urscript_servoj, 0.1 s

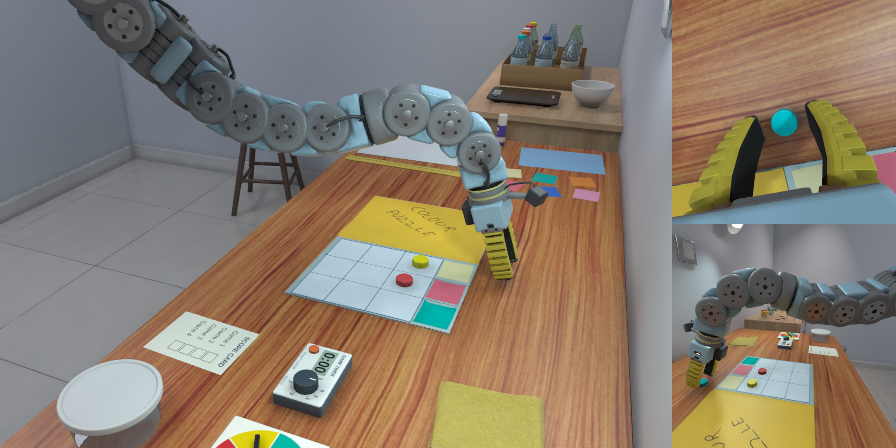R joints -34 15 16 14 16 -29 17, 800 150 21, 34 0 -94, 0 -100 0, 45. Torso joints 218. Camera 856 -768 549, -34 82 -45, 92 38 -1
servoj([-0.6003, 0.2675, 0.2719, 0.2508, 0.2795, -0.5118, 0.2964])
rq_move(129)
set_torso([0.218])

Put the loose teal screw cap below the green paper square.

servoj([-0.6010, 0.2659, 0.2689, 0.2452, 0.2755, -0.5013, 0.2945])
rq_move(131)
